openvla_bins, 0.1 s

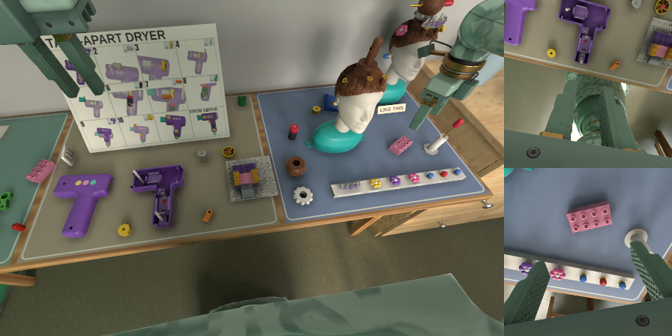R 444 -130 575, 7 62 78, 81 -49 32, 82. L -225 -110 298, 0 54 84, 99 -14 8, 23. Base. Head -9 57. Camera 546, 0 -54 -84

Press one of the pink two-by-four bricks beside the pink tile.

129 138 143 128 128 128 190 128 128 128 128 128 128 52 128 128 128 128 128
